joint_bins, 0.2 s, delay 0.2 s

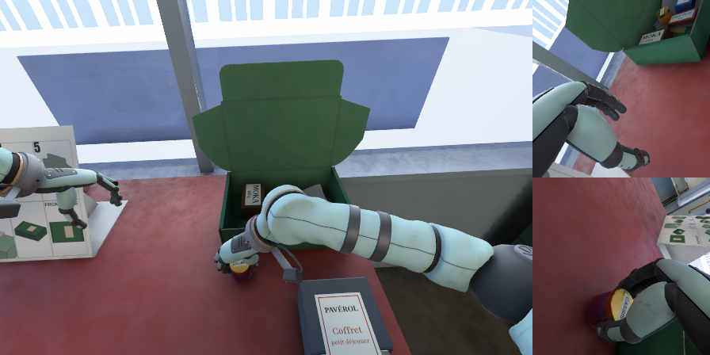R joints 85 26 -65 93 96 -66 -5, 474 121 831, 19 3 -98, -17 99 0, 34, tips 13 14 105, 18 61 105, 3 59 106. L joints 92 115 -76 121 117 -55 23, 476 372 967, 0 0 -100, -94 35 0, 53, tips 13 -7 104, 18 -72 105, 3 -72 105. Torso joints 154. Base. Head 8 24. Camera 216 15 1277, 78 13 -62, 13 -99 -3

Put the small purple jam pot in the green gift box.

136 131 131 129 138 123 131 59 128 128 128 128 127 128 128 128 128 128 128 128 128 128 128 128 166 128 128 128 128 128 128 128 128 128 128 128 128 128 128 128
